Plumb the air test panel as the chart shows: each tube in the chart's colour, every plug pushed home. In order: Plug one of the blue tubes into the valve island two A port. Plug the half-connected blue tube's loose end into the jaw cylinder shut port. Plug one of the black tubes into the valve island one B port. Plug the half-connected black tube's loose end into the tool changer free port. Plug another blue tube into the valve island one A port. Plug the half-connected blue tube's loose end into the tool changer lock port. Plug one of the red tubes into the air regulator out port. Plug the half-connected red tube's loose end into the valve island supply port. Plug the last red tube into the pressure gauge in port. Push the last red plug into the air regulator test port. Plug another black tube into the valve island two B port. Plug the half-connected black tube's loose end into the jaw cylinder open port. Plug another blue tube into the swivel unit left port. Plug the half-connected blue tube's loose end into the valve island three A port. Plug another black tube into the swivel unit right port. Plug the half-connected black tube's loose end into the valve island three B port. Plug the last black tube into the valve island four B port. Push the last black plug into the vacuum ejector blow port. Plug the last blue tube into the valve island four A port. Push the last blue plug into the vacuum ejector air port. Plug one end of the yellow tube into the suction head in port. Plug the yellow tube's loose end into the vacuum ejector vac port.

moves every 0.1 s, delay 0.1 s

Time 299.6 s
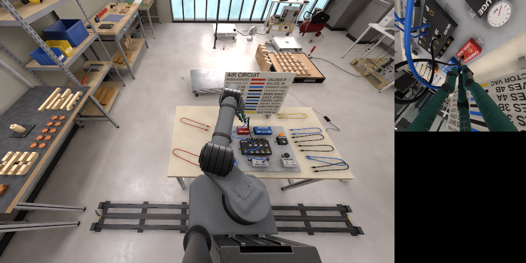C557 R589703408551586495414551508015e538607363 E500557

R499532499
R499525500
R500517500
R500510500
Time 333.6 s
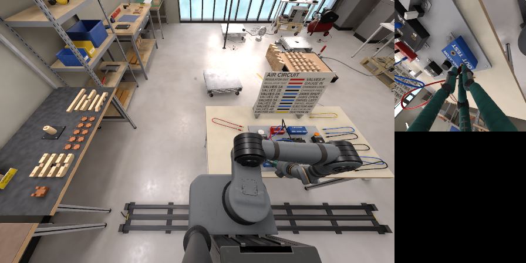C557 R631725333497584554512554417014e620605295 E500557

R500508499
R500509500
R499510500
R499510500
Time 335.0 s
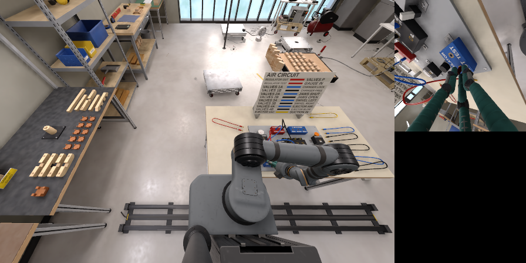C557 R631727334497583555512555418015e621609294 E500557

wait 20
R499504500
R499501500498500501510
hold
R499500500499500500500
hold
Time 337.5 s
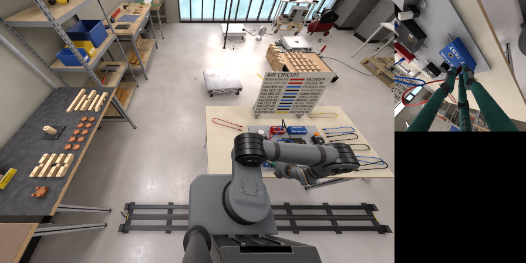C557 R631728333496584554512554417022e620608294 E500557

hold
R501499499
R501497497
R501492495
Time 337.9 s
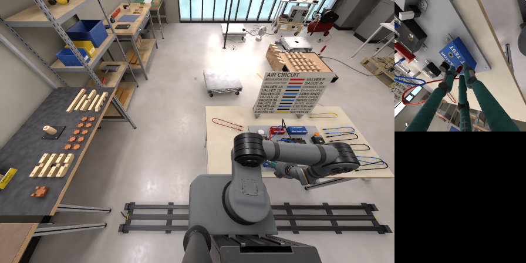C557 R631727333497584554512554417025e620608294 E500557

R501486493
R501478491
R501472491
R501466493
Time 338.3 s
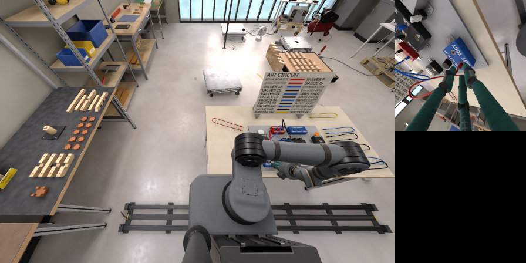C557 R631718329497584554512554416025e619598291 E500557

R500462495
R500459497
R500458499
R500457501
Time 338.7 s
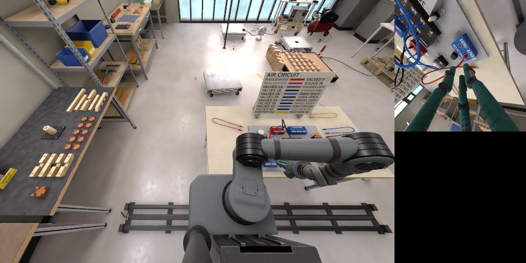C557 R632702327497584554512553416025e617586290 E500557

R500456501
R500456501
R500456501e481467503
R500457501
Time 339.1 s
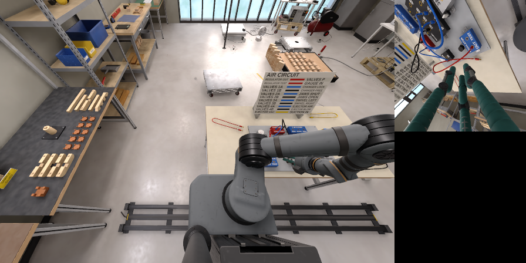C557 R632683328497585553512553416025e611568292 E500557

R499457501
R500456501
R500456500
R500456500
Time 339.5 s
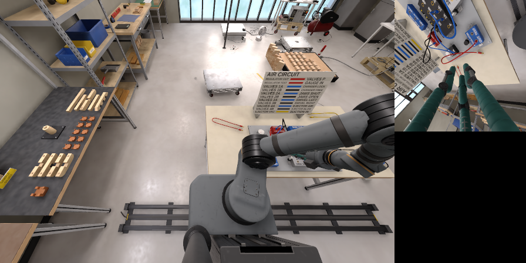C557 R631660328497585553512553416025e598551294 E500557

R500456501
R500456501
R501457501
R501462500
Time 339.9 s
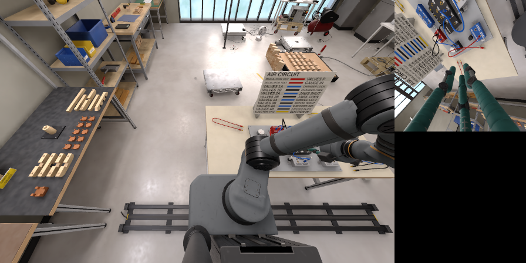C557 R631643328497585553512553416025e589545295 E500557

R501468500
R500477501
R500486501
R500493501
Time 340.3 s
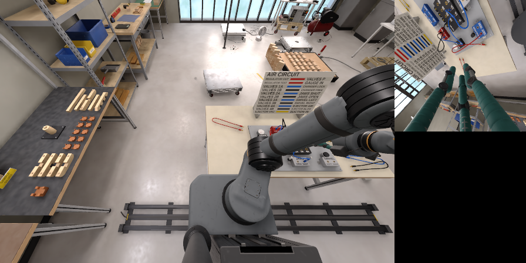C557 R631631328497585553512553416025e582542296 E500557

hold
hold
hold
hold
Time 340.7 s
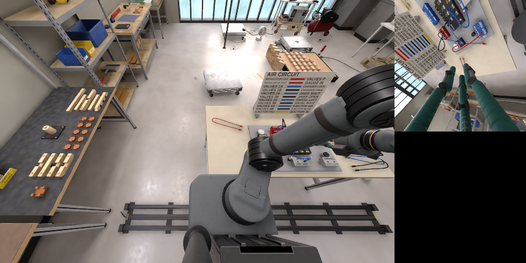C557 R631630328497584554512554417025e582541296 E500557

B500499500
B500492500
B500479500
B500465500
B500454500
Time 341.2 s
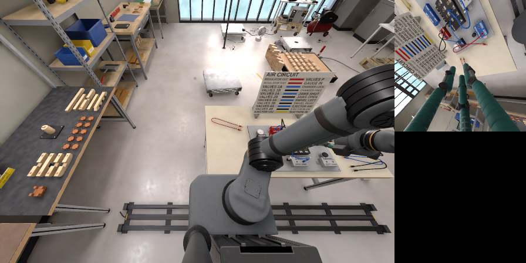C557 R632629328497584554512554417025e584541296 E500557

B500445500
B500441500
B500441500
B499445500
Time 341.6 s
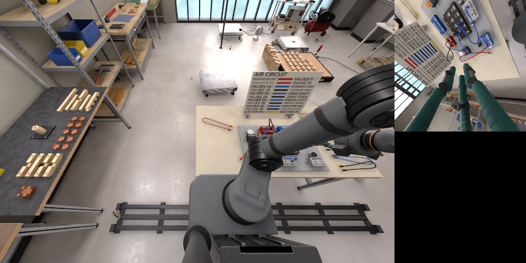C557 R631630328497584554512554417025e585541296 E500557

B499453500
B500465500
R497499500 B501478500
hold
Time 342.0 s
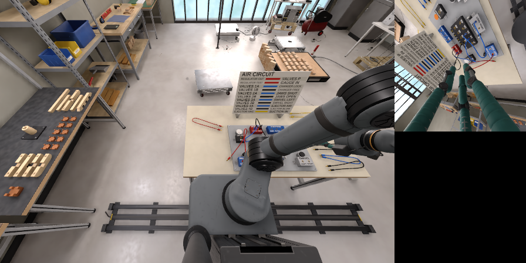C557 R631631328496584554512554417025e580542296 E500557

hold
hold
hold
hold
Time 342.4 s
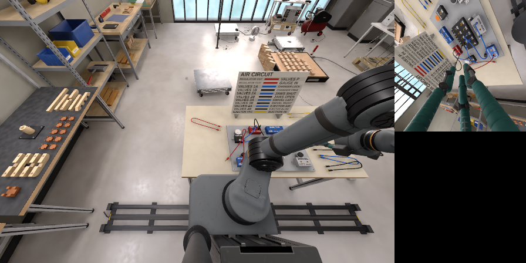C557 R632630328497584554512554417025e583541296 E500557

hold
hold
hold
hold
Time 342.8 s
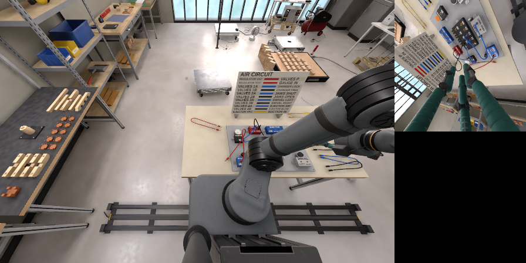C557 R631630328496584554512554417025e582542295 E500557

hold
hold
R500504500e500504500
R500511500e500511500
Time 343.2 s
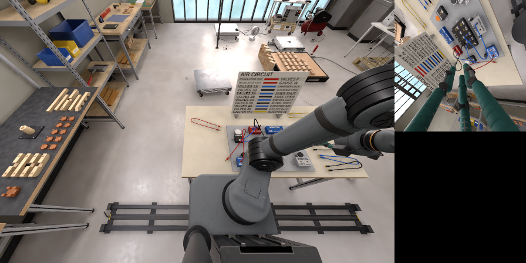C557 R631630328497584554512554417025e582541296 E500557

R500518500e500518500
R500523500e501521500
R500525500e502521500
R499523500e501520500
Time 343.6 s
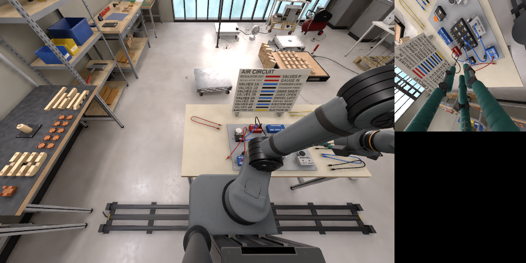C557 R632631328497584554512554417025e582542296 E500557

R499520500e500520500
R500519500e499520500
R501521500e500521500
R500521500e500521500
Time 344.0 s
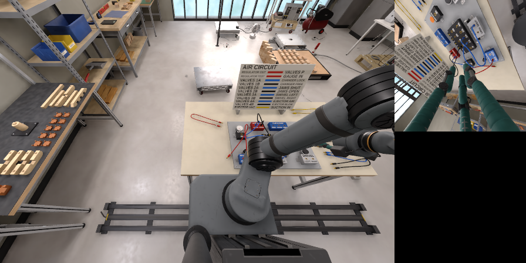C557 R631632328497584554512554417025e583542296 E500557

R500520500e500520500
R500519500e500520500
R500520500e500521500
R500519500e499521500
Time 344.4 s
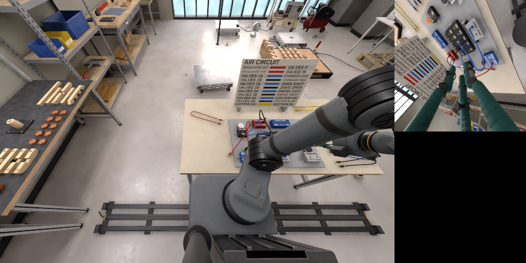C557 R631632328496584554512554417025e583542296 E500557

R500516500e498520500
R500510500e498514500
hold
hold
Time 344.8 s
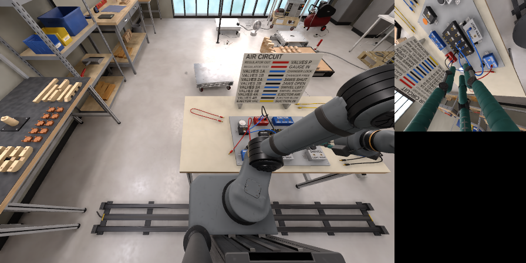C557 R631630328497584554512554417025e582541296 E500557

hold
hold
hold
hold
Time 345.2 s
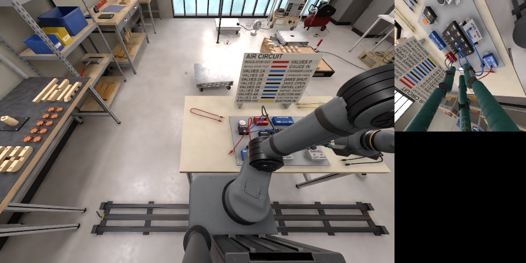C557 R631630328497584554512554417025e582541296 E500557

R502500501500500499500
R504501503500499498500
R507502505500498496500
R510503507500498494500
R514503509500498491500
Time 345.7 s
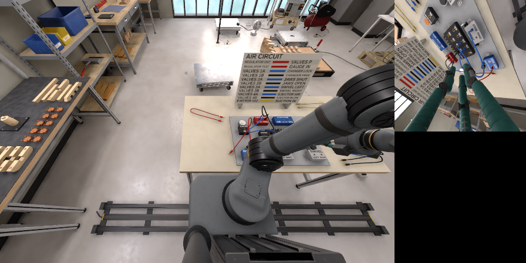C557 R633631329498584554515554417025e582542296 E500557

R517504511500497489500
R519504512500497488500
R521505513499497486500
R524505513497496485500
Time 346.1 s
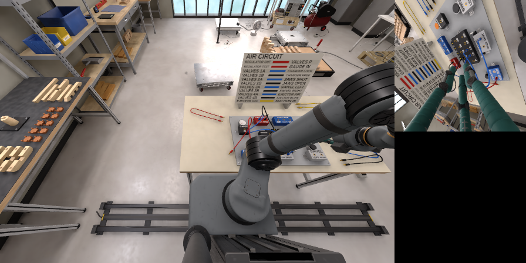C557 R641632334510583554528550418025e582542298 E500557

R525505512496496483500
R527505511495496482500
R528505510493495481500
R529503509491496480500
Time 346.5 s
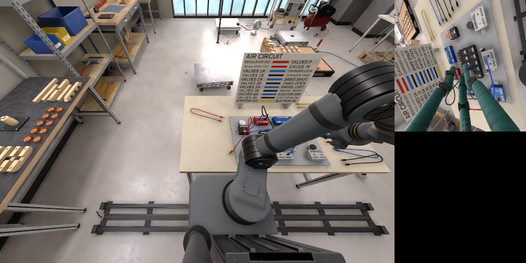C557 R651635339525582551542538418025e582543301 E500557

R529503507490497480500
R529501505488498480500
R530499503487499480500e497502512
R530495501486502481500e498502513
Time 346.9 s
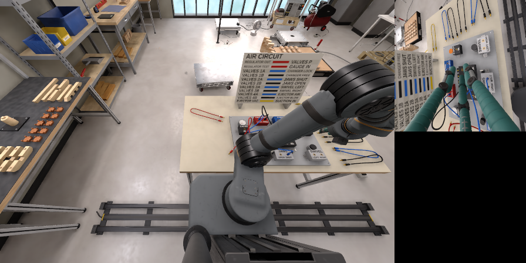C557 R664636342545579541555512417025e582545306 E500557

R530493498486505482500e498503515
R528489499487508484500
R523487497488511486500
R520484496490514487500
